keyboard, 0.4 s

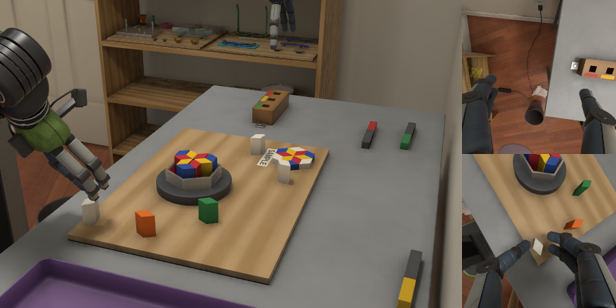R -218 415 757, 46 87 17, 68 -22 -70, 26, tips 0 -22 145, 12 21 146, -12 21 147. L 130 344 1429, 10 99 4, -34 7 -94, 126, tips 0 75 145, 12 -74 147, -12 -74 147. Camera 491, 0 43 90, 100 0 0

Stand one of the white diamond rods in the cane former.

R> a1 f18
